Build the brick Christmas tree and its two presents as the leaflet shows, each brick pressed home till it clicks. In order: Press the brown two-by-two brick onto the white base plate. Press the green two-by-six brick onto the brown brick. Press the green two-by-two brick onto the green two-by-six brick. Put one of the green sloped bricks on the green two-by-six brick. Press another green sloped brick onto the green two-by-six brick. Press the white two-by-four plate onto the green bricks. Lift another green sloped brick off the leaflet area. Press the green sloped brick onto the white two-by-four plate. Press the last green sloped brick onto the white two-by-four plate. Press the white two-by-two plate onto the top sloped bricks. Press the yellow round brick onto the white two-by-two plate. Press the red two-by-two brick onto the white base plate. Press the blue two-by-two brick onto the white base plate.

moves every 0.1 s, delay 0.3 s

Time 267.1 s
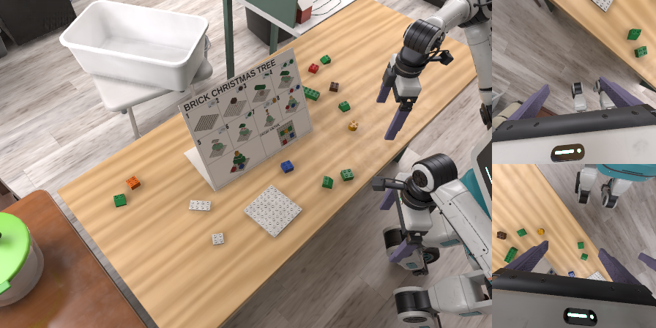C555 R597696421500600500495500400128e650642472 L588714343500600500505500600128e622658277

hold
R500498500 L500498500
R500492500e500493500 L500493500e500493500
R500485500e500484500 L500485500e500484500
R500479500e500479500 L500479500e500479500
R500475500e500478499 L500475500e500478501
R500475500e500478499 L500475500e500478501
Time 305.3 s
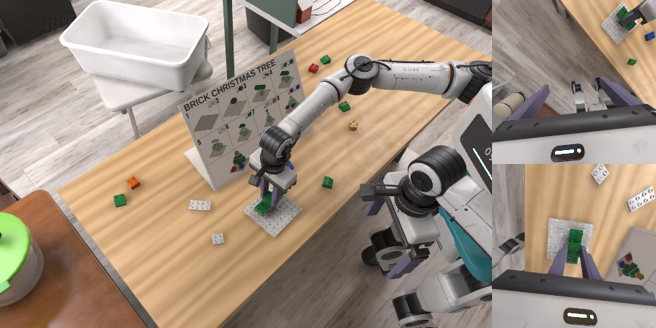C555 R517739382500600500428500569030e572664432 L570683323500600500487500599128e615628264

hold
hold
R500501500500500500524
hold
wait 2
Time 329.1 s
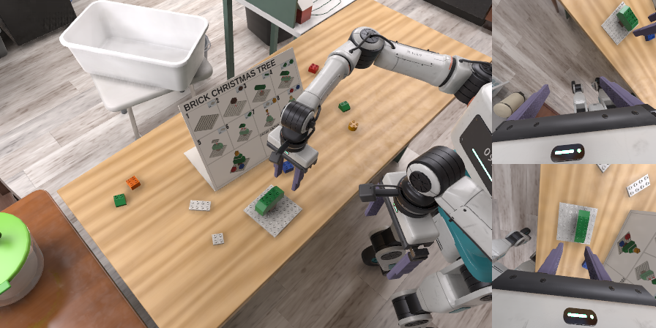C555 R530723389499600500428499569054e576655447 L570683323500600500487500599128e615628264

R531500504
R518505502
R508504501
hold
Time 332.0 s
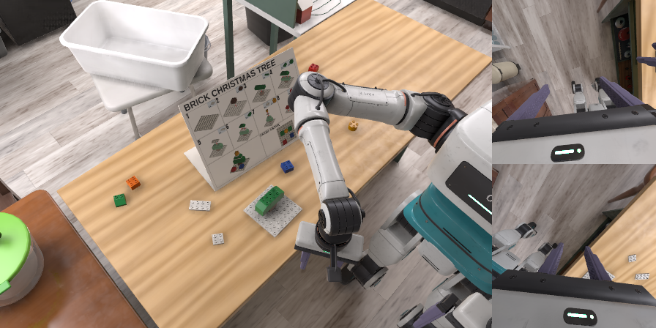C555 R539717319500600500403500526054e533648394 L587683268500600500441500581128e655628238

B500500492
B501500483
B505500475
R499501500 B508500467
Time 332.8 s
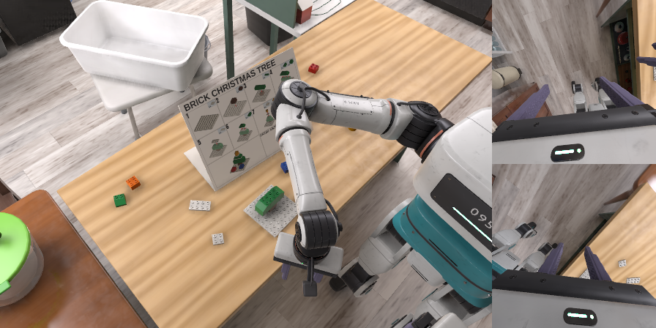C555 R529717317500600500405500530054e526648392 L575683263500600500445500583128e642628231

B515499434
B516499429
L499500501 B517499425
B518499422
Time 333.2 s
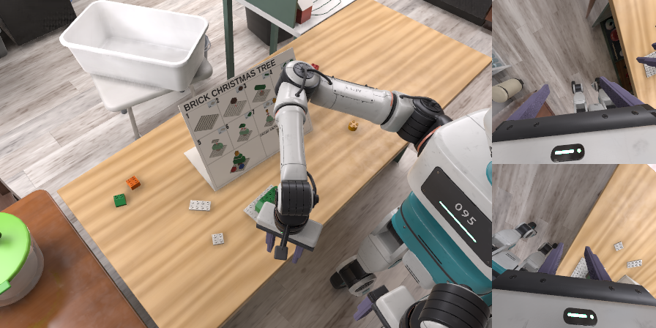C555 R521717334500600500411500545054e529648408 L557683274500600500459500591128e617628230

B518499420
B518499418
B519498418
B519498418
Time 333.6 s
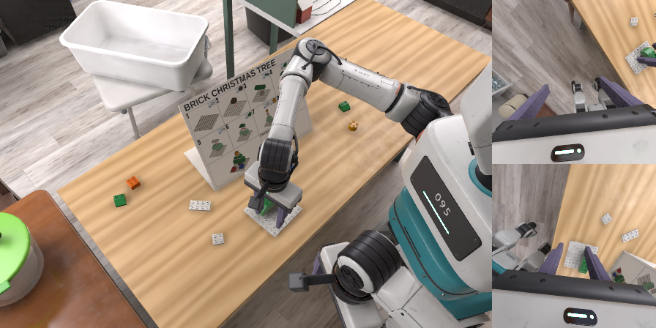C555 R513716362500600500425500566054e543648435 L533683295500600500483500599128e576628239

B518499419
B517499422
B517499425
B516499429
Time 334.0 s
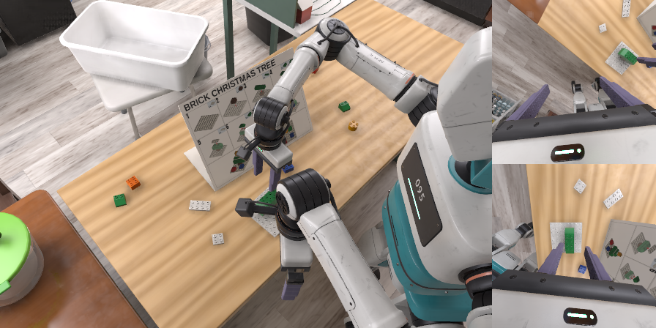C555 R513717391500600500444500583054e560648454 L516683320500600500508500600128e544628256

L500500500 B515499433
B514499438
B513499445
B511500452
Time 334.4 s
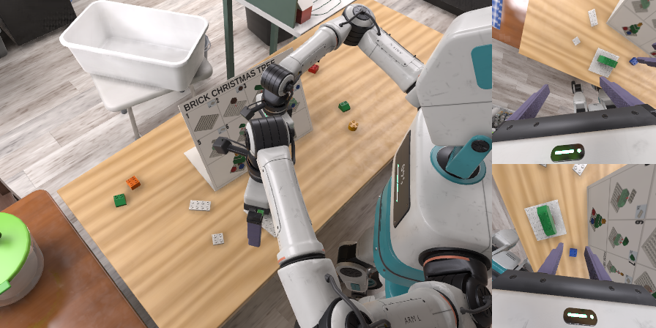C555 R519717415500600500464500593054e578648466 L506683346500600500530500595128e520628276

L500500499 B509500459
R500500499 B507500466
B506500474
B504500483
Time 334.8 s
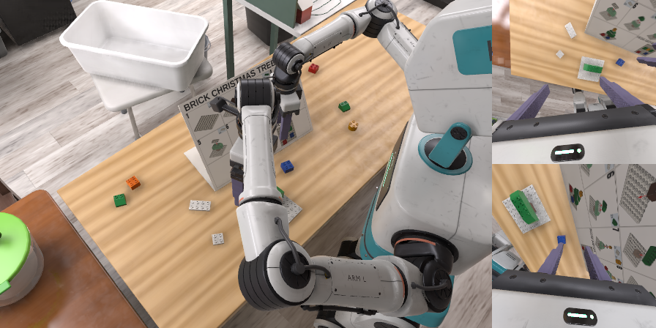C555 R527717432500600500479500598054e592648472 L503683366500600500545500589128e506628294

R499500499 L499500499 B502500492
hold
hold
hold
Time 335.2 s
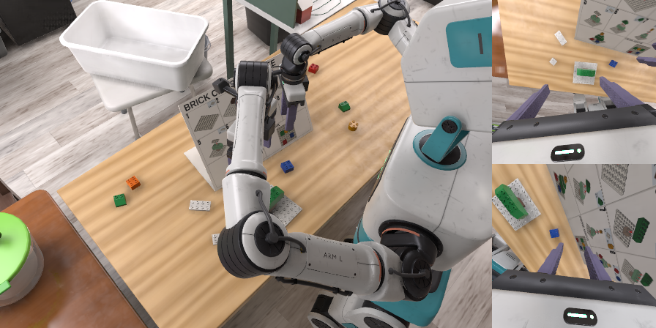C555 R531717439500600500486500599054e597648474 L503683374500600500551500586128e502628300

hold
R505498504500503500500 L495507501500498500460
R511496509500507500500 L489514502500496500460
R519498516500511500500 L483524504500494500460
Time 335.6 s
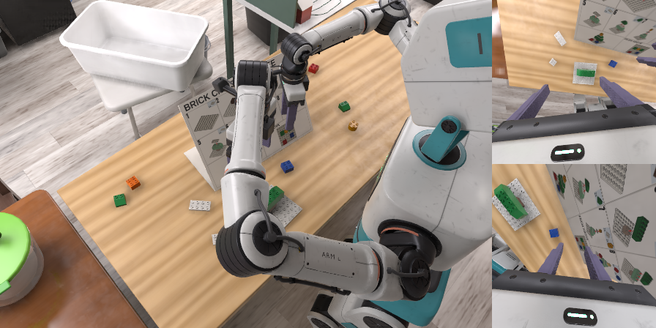C555 R531717438500600500486500599054e597648474 L502683374500600500551500586128e501628300

R526501521500515500500 L477532506500492500460
R530504525500517500500 L473538506500491500460
R532506525500518500500 L472540507500491500500e492516506
R532507525500518500500 L472541506500490501500e493515508
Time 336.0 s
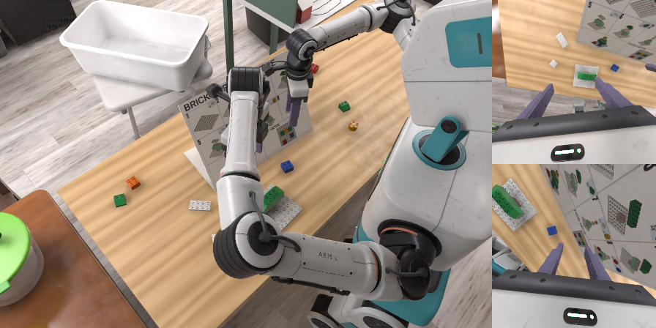C555 R536716442500600500496500600054e603648476 L498689375500600500547500588094e500631301

R532508526500518500500 L472540506500490501500e493517509
R532509526500518499500 L472540507500490501500e494518510
R531509525500518499500 L472541507501491501500
R531510525500518499500 L472541506501491501500
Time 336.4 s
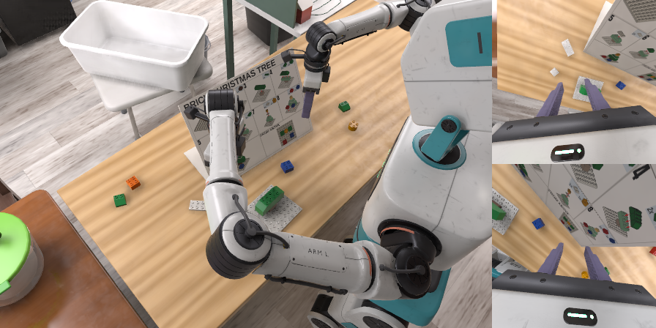C555 R549718453499600500522500597054e619651481 L486706378500600499534500594054e496638304

R532510526500518499500 L473541506500491500500
R532511526500518500500 L475540506500491500500
R531512525500518500500 L478538506501492501500
R532512525500518499500 L484530504501495501500
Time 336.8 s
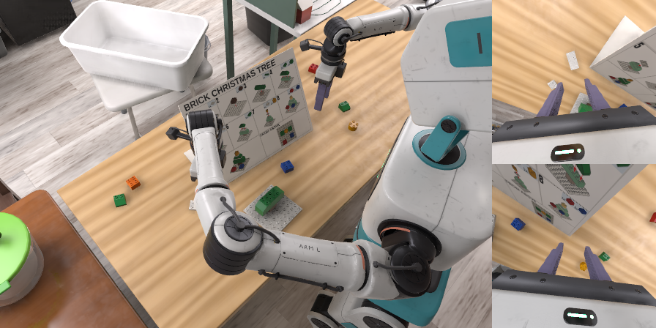C555 R565722465500600500551500586054e640658483 L472726381500600499518500598054e493650311

R532513525500518499500 L491520502500497501500
R531514525501518499500 L496510501
R528515523501516500500 L499503501
R522515517500512500500
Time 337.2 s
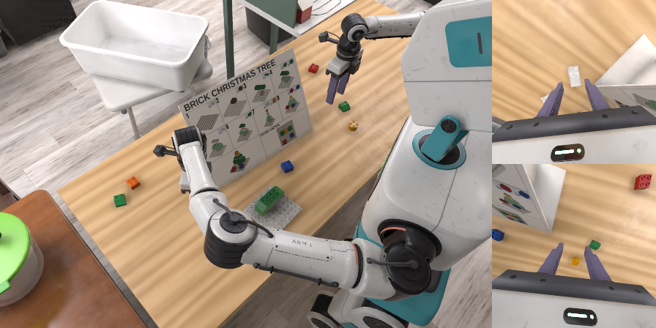C555 R579728477500600499573501569054e656664479 L464741383501600500508500600054e492658316

R514513512500508499500
R506507506
R502502502501501500500
hold
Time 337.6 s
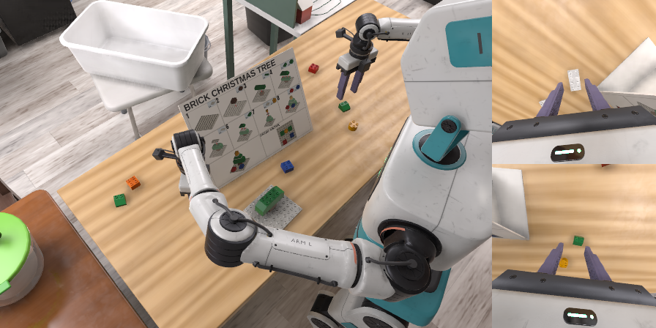C555 R589733485499600500585501553054e664667476 L464743383500600499507501600054e492658316

R500499500500500500500
hold
R499500500
hold
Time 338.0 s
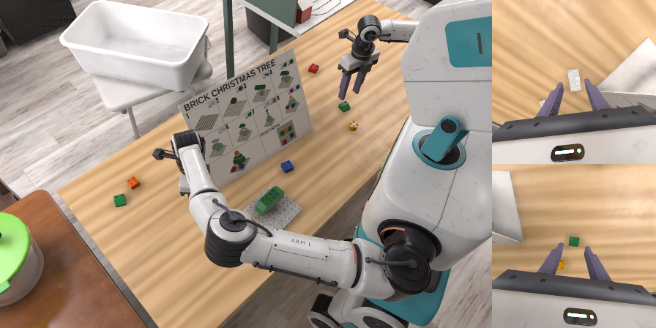C555 R591735486500600500587500550054e665668475 L464743383500600499507501600054e492658316

hold
L500507501
L500515501
L500519501
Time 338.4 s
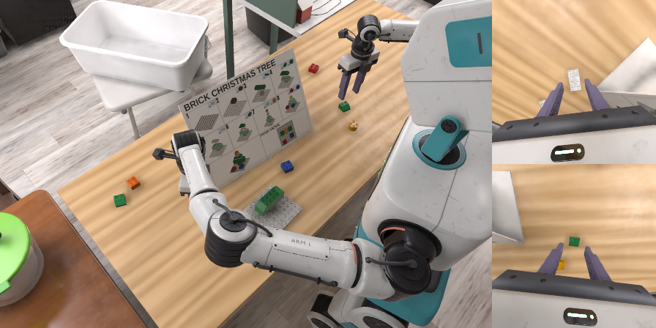C555 R590735486500600500587500550054e665668476 L464743383500600499507501600054e492658316

L500517501
L500514500
L500509500
L500505500
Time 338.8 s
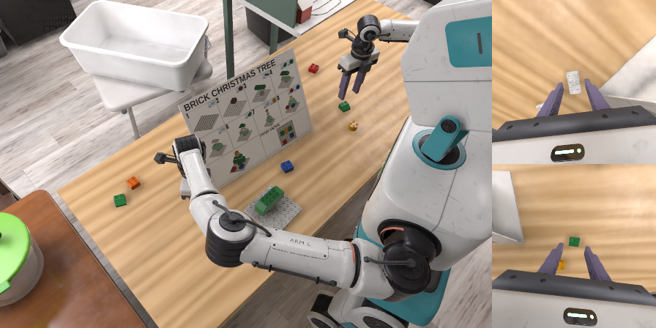C555 R590735486500600500587500550054e665668476 L464749384500600499507501600054e492661317

hold
hold
hold
L500500500501499500460
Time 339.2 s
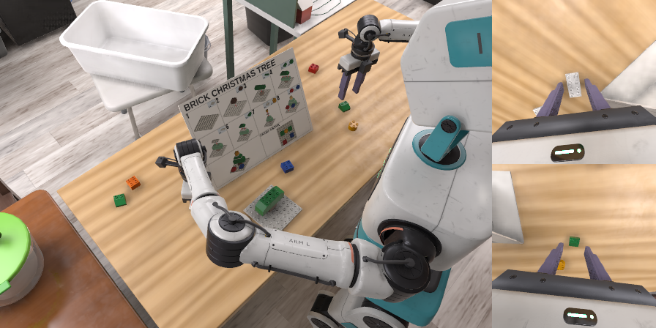C555 R590735486500600500587500550054e665668476 L464752384500600499507501600054e492663317

L500500500501499500460
L500499500500500500460
hold
L500500500500500500460
L500501500500500500490
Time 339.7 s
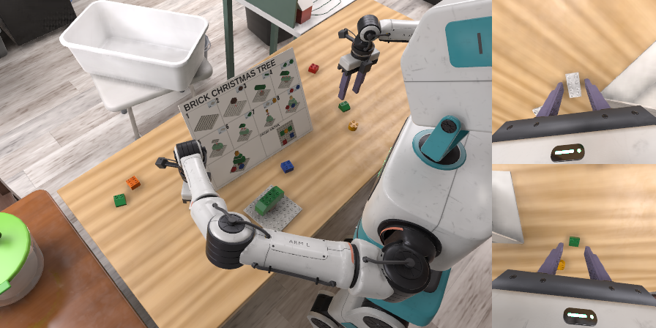C555 R590735486500600500587500550054e665668476 L464752384500600500507500600052e491663317

L502496500500499500490
L505488500500498500490e500490499
L513480500500494500500e501482494
L524476499500489499500
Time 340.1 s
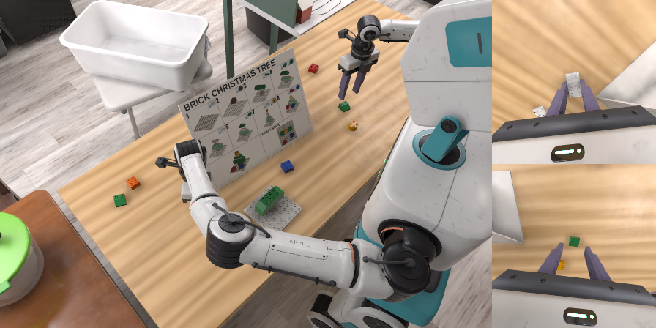C555 R590735486500600500587500550054e665668476 L464752384500600500507500600031e492663317

L533477498500484499500
L537480498500482500500
L538483498500482499500
L539485499500482499500
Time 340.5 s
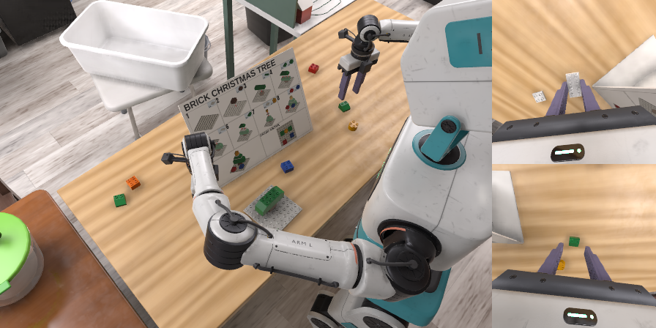C555 R590735486500600500587500550054e665668476 L471743383500600500494499600031e492657314

L538487499499482499500
L538489499499482499500
L538490500500482499500
L538491499500482499500e505484503
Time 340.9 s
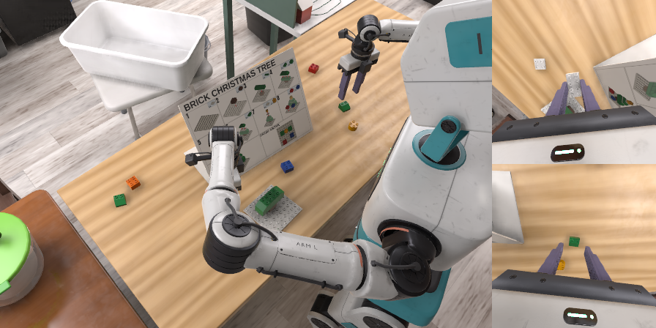C555 R590735486500600500587500550054e665668476 L490735383499600500464499593031e493648310

L538493499500482499500
L536496499500483500500
L530500499500485500500
L521504500500489499500
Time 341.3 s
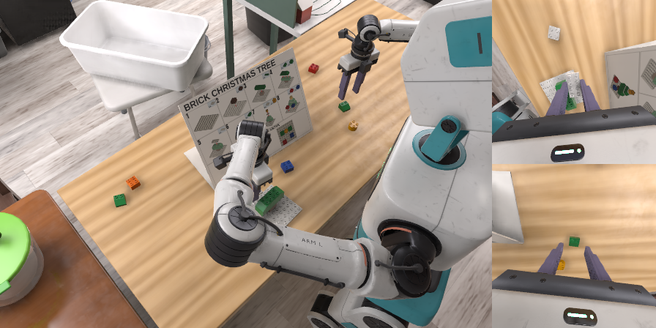C555 R590735486500600500587500550054e665668476 L504732382500600500443500582031e495643311

L512507500500494499500
L505507500
L501505500
L500504500
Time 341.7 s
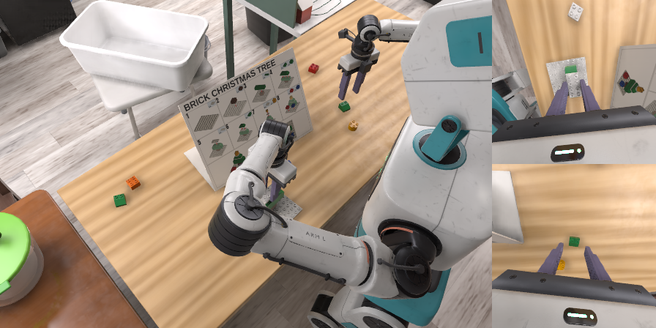C555 R590735486500600500587500550054e665668476 L516732382500600500428500570031e496639314

hold
hold
hold
hold
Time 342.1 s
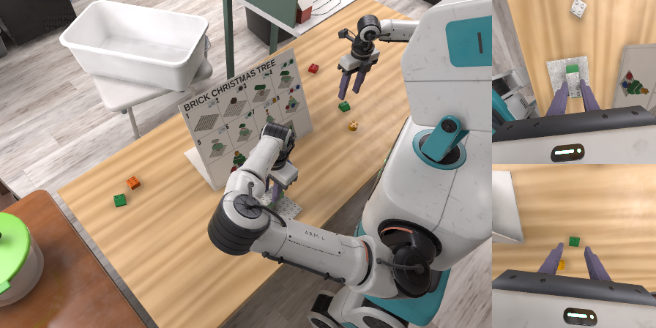C555 R590735486500600500587500550054e665668476 L517735382500600500428500569031e496640315

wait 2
L500500501
hold
L500502501
L499503501
L499503500
L500504500
L500507500
